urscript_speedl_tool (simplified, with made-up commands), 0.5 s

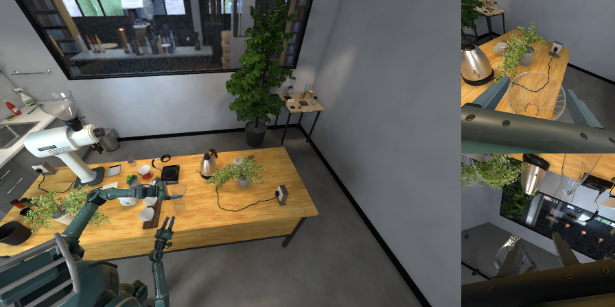R -395 1069 480, 16 -10 98, -83 53 19, 50. L -328 902 592, 82 42 38, 41 1 -91, 96. Base. Camera 1274, 0 70 71, 100 0 0

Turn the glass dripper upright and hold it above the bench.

right: speedl(in_tool([0.009, 0.019, -0.005, -0.04, 0.07, -1.11]), a=5)
right: rq_move(138)
left: speedl(in_tool([0.000, 0.000, 0.000, 0.00, 0.00, 0.00]), a=5)
left: rq_move(51)
set_base([0.000, 0.000, 0.000])
